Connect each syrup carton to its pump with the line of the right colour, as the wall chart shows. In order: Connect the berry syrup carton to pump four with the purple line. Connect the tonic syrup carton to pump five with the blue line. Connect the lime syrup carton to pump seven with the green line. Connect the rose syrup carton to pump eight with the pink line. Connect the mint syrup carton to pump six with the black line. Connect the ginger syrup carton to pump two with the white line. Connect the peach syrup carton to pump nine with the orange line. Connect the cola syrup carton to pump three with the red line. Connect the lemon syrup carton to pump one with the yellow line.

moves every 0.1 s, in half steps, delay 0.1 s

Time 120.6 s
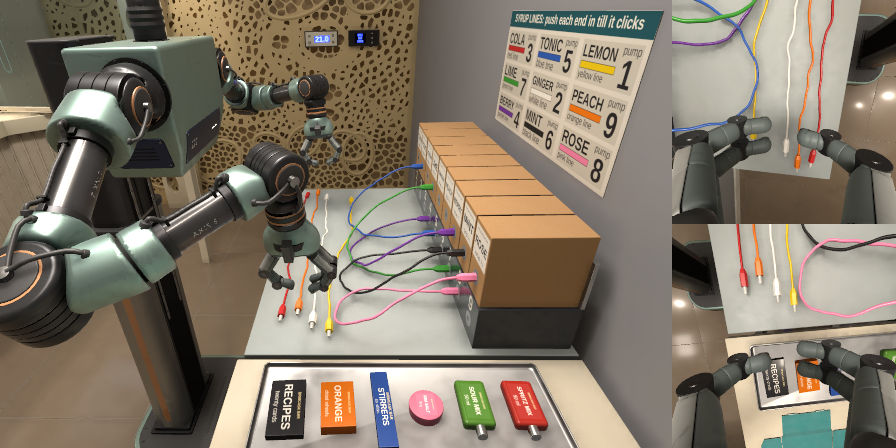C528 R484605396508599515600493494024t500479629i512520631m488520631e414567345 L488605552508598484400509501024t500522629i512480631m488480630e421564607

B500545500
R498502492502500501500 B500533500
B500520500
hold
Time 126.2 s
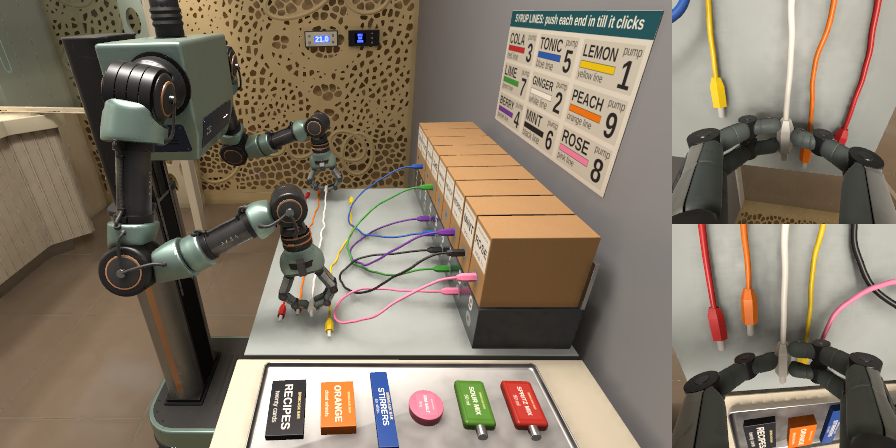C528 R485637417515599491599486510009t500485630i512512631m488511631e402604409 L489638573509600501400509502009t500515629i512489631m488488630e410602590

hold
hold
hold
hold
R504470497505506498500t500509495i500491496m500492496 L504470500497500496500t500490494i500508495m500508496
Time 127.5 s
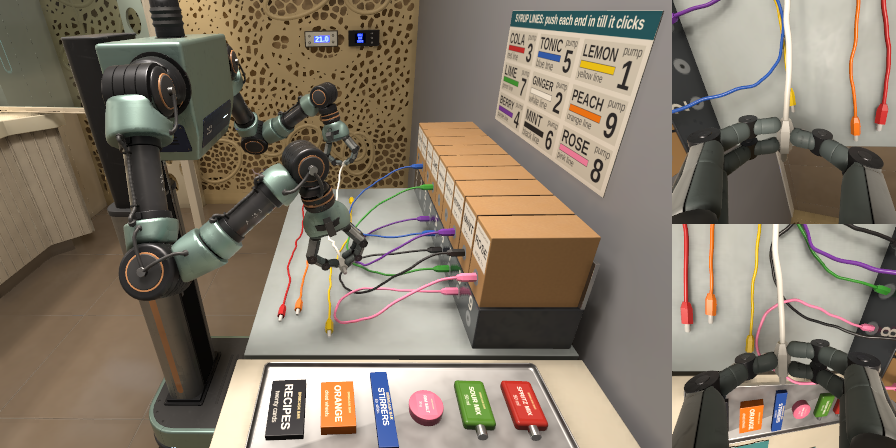C528 R504612422529595507592470526008t500486630i512511631m488511631e421596394 L508612568529595491410531531008t500514630i512489631m488488631e426596600

R584470529461450479500 L583472468539550478500t500486491i500512493m500512493
R584472529459450487500t500514491i500488492m500488493 L582472467541550488500
R589470529462448495500 L586470467539552496500
R583470527469450499500t500515490i500487491m500487492 L582470469530550498500t500485490i500513492m500513492
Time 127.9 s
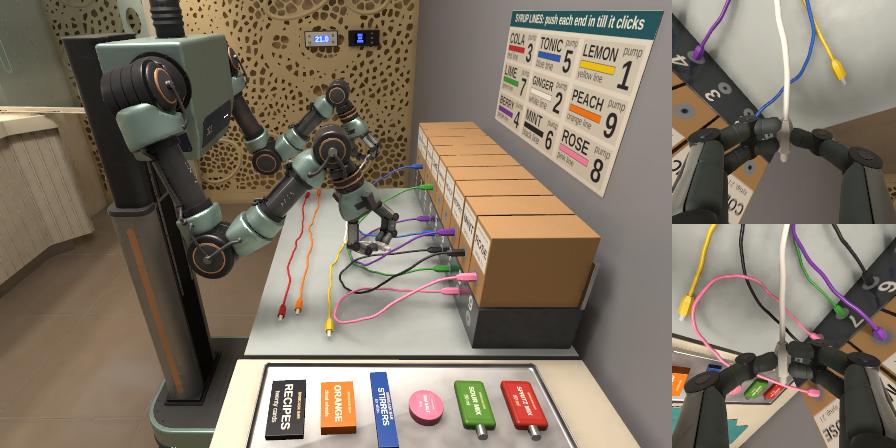C528 R524606428540591496570472566008t500486630i512511631m488511631e437604424 L527606561541591502434528570008t500514630i512489631m488488631e441604570

R569474524476458498500 L568476475522542496500
R544482515486472497500 L543482484515528497500
R515490506495488497500t500516489i500486491m500486492 L514490494505512498500t500484489i500514491m500514492
hold
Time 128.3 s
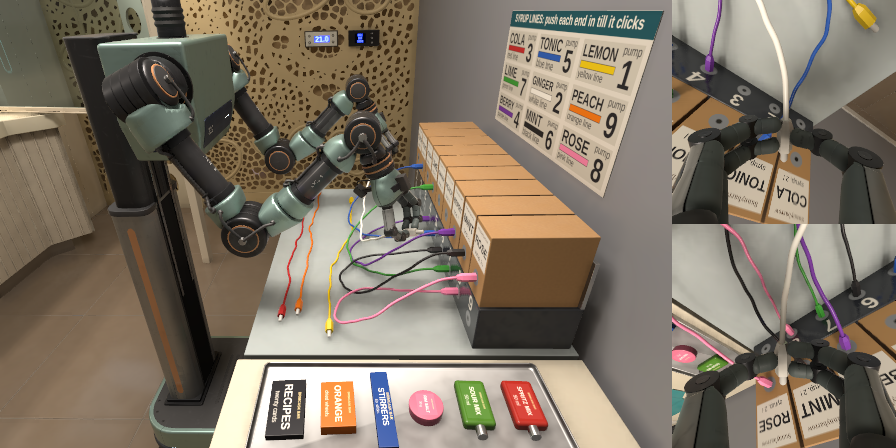C528 R537602432542591494550483585008t500486630i512511631m488511631e450599437 L540602557542591504455517588008t500514630i512489631m488488631e454599556

R497498501t500517488i500485490m500485491 L496498500501500498500t500483488i500515491m500515491
hold
Lt500482487i500516490m500516490
Rt500518487i500484489m500484490
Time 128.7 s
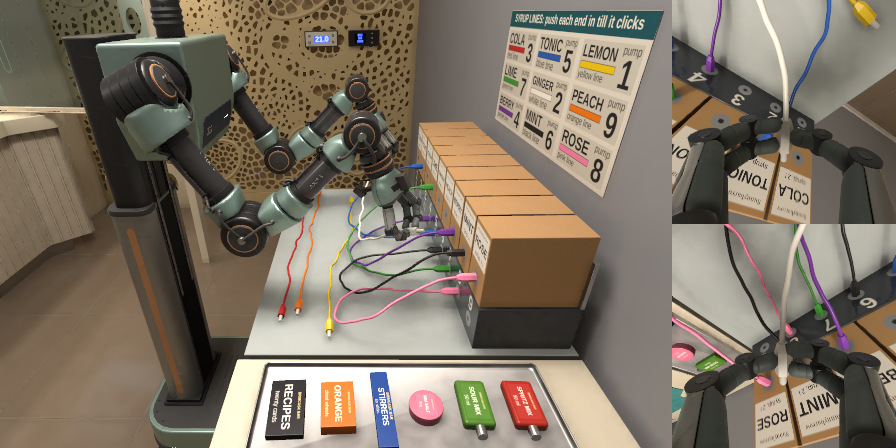C528 R537602432542590494549483585008t500486630i512511631m488511631e451599437 L540602557543590504456517588008t500514630i512489631m488489631e454599556

B500501500
Rt500519486i500483488 Lt500481486i500517489 B500509500
B500523500
L499500506 B500538500
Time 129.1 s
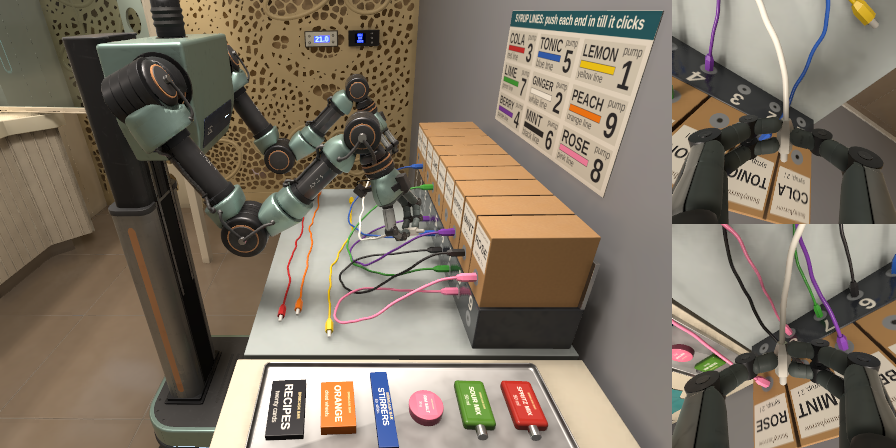C528 R537602433542590494549482585008t500486630i512511631m488511631e451599438 L540601558543590504456517588008t500514630i512489631m488489631e454599557

B500549499
B499555499
B499554500
B500546500
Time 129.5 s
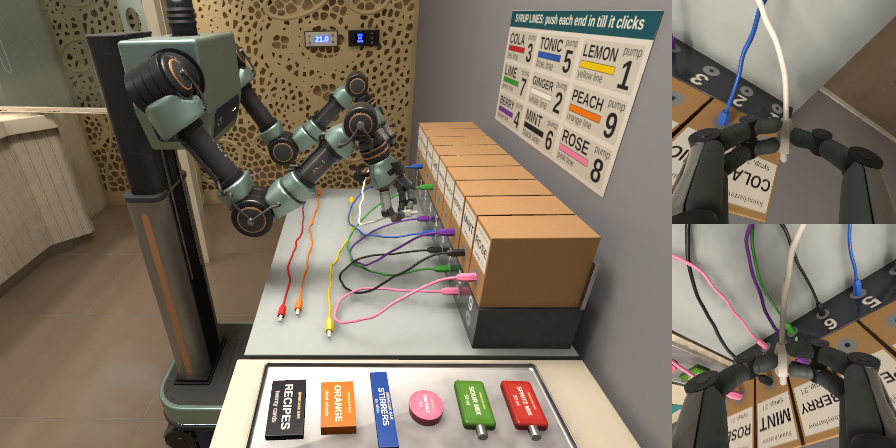C528 R537602459542590494549483585008t500486630i512511631m488511631e451599463 L541602584543590504456517588008t500514630i512489631m488489631e454599582

B500535500
B500518500
hold
hold
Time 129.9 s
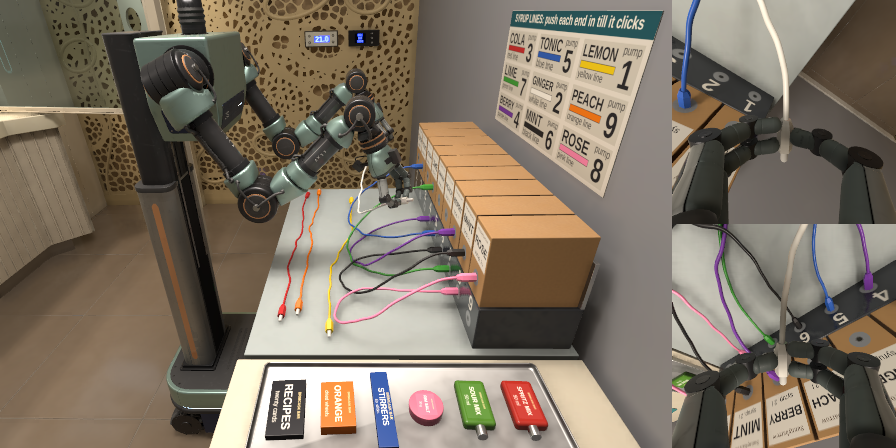C528 R538602468542590493549483585008t500486630i512511631m488511631e451599472 L541602593543590503456518588008t500514630i512489631m488489631e455599591

hold
hold
hold
hold
